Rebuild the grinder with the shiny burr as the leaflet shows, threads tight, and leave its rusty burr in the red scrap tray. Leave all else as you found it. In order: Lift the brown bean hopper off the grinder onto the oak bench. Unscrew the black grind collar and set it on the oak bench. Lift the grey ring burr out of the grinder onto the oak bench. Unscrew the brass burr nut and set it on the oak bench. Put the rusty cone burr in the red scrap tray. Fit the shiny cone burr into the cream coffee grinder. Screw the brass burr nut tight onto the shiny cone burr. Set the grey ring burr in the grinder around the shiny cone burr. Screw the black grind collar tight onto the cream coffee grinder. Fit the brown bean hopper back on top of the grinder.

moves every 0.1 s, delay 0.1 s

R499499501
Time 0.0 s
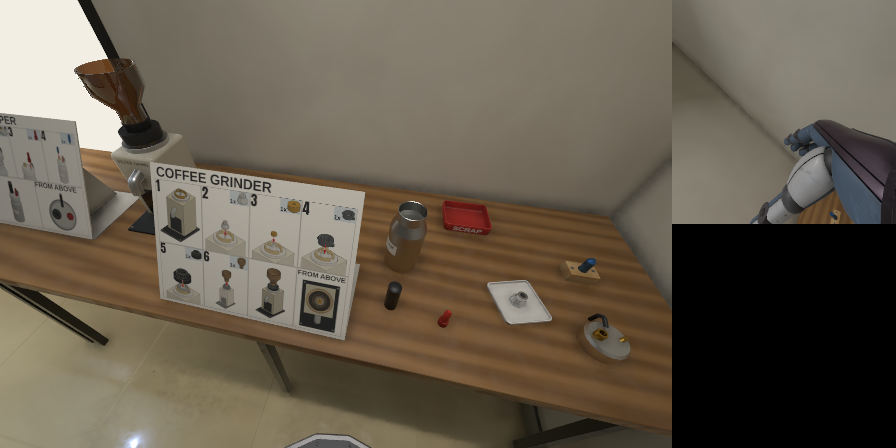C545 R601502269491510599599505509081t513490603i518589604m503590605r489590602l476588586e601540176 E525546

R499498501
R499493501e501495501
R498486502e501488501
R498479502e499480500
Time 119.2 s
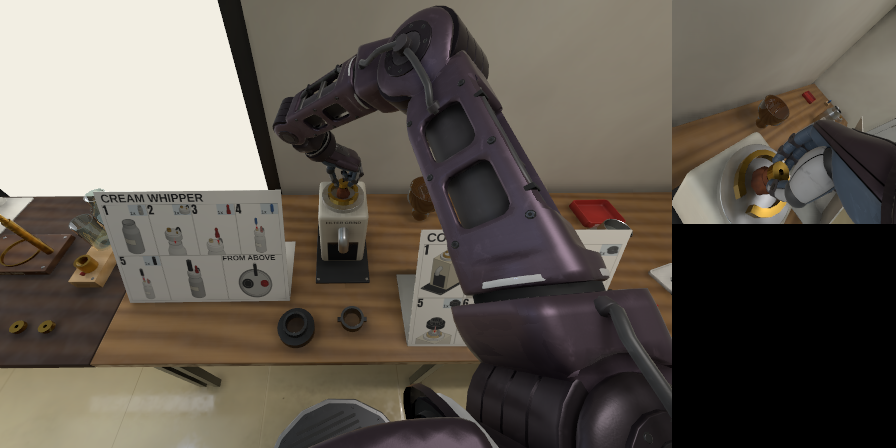C551 R504612368500600500595500530015t513525604i520552605m505553605r492533553l482533548e524533321 E478551

R500499498500446500500r500500498l501500498e551498501
R499500498500445500500i497487495r500500498l500500498e564515502
R498499498500444501500e570527499
R498499498500444501500r500500498l500500498e570533493
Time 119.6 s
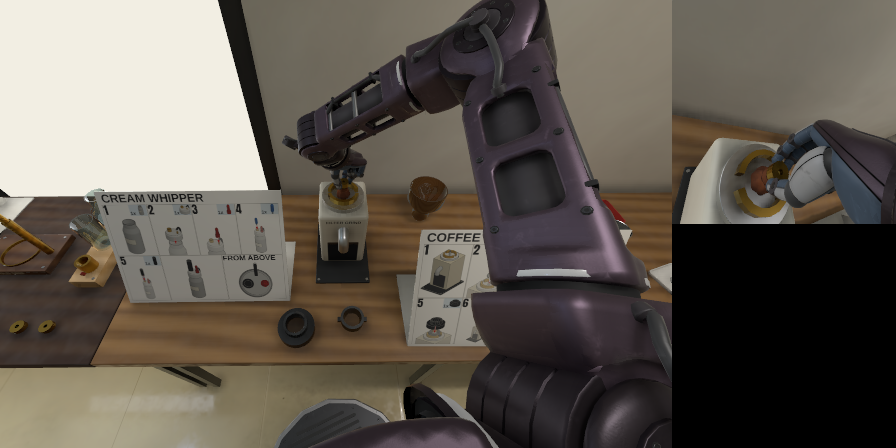C551 R504613368500600500545500589015t513525604i521552605m505553605r492533551l483533545e548534321 E478551

R498499498500444501500e562537489
R499499498501446500500
R500499498501446500500r499501499l500501499
R499499498500450500500
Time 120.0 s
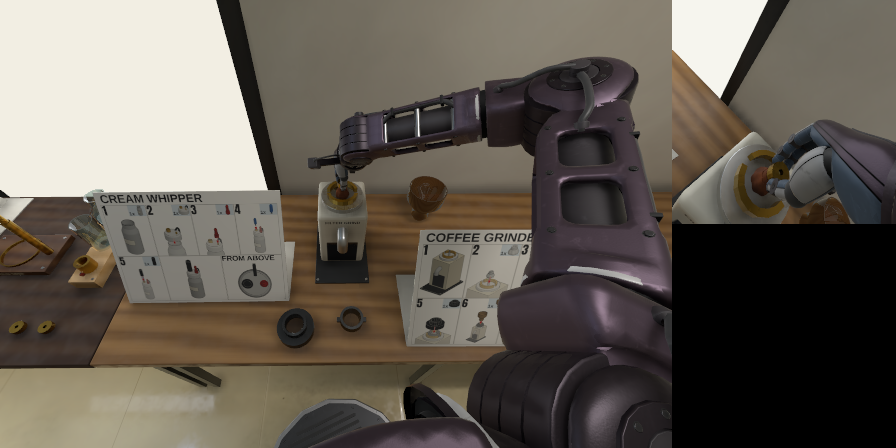C551 R503612367501600500471500596015t513525604i520552605m505553605r492533549l483533544e567543316 E478551

R500499498499457500500
R500499499500462501500
R500499499500463501500r500501499l500501500
R500499499500462500500
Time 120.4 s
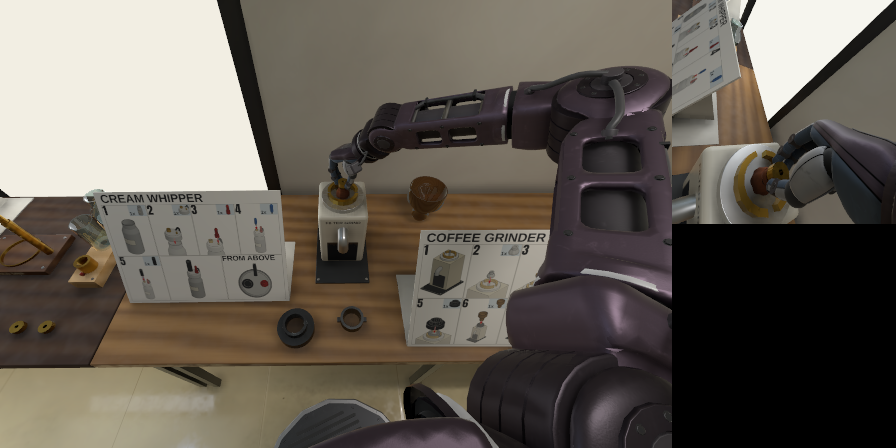C551 R504612367500600500422500563015t513525604i520552605m505553605r491534548l482534543e571545315 E478551

R500499499500461500500
R500499499500456500500
R500499499501449500500
R500499499501446500500
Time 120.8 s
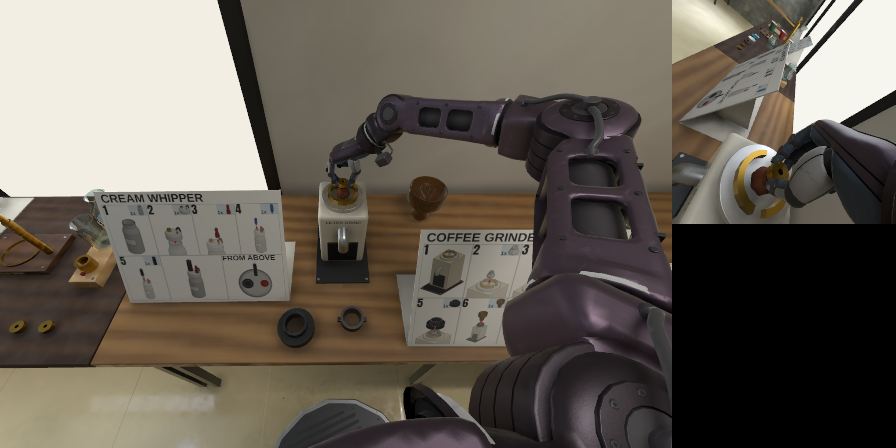C551 R504612368501600500401501512015t513525604i520552605m505553605r492535548l482535543e566555318 E478551

R500499499500447500500e449510518
R499499499500459500500e453501514
R499499499500478499500
R500499499501493499500
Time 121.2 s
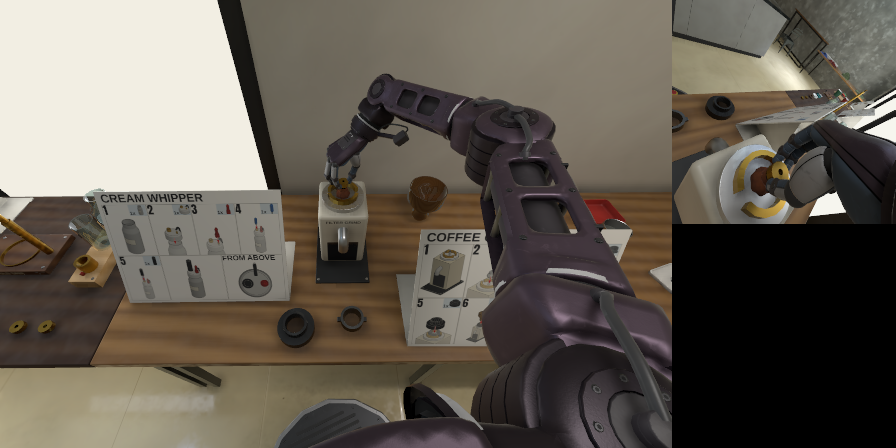C551 R504612368499600500411499454015t514525604i520552605m505552605r492535548l482535543e552557323 E478551

hold
R500499499
Rt499518494i498490497m500491496r500501499
R500499499500501499500t500506498i499497499m500497499r500501500
R500499499500503500500t500499500i500501500m500501500r500499500
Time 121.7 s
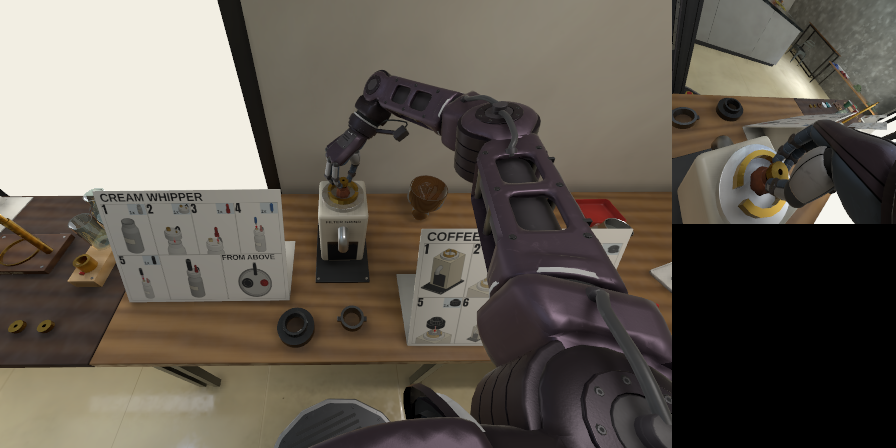C551 R503612368500600500414500449015t514525604i520552605m505552605r492535548l482535543e550556324 E478551

R500499499500509500500t500497500i500503500m500503500r500499500
R500499499500518500500t500495500i500505500m500505500
R500499499500534500500t499492500i500509499m500509499r500500503l500499501e537490489
R500499498500549500500t499495500m500507499r500499503l500498505
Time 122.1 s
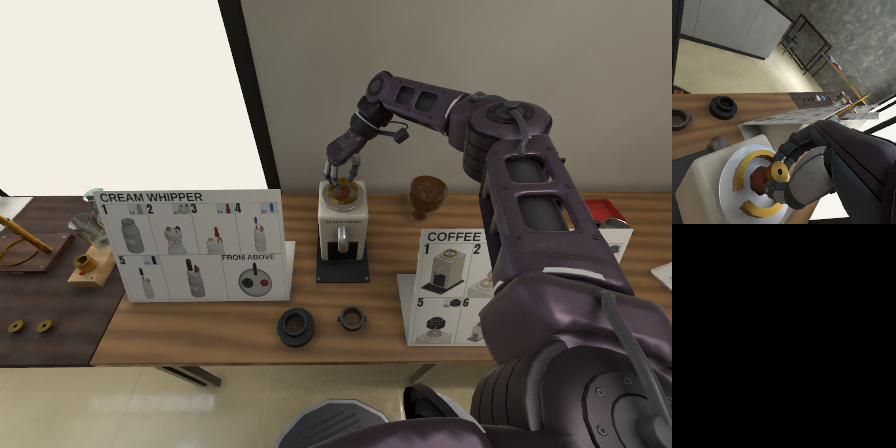C551 R504612368500600500408500460022t514521604i520556606m505556606r492534548l482535543e554555323 E478551

R499499497501554500500t499498500i500504500m500503500r500501504
R499499497501552500500r500500504l500499503e526473487
R498499498500546501500i500499500l501500501
R498499499500539501500r500499503l501500501
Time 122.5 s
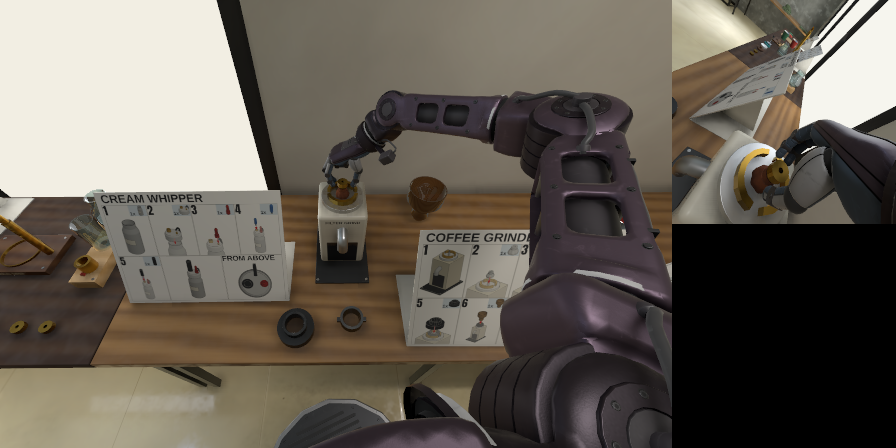C551 R503612368502600500406501534033t513517604i520563605m505562605r492534553l482533548e569545316 E478551

R498499498500534501500r500500502e495473498
R499499498500532501500l500500501e496484499
R499499498499535501500r500500501l500500501e501502500
R499499499500540500500l500500501e503518502
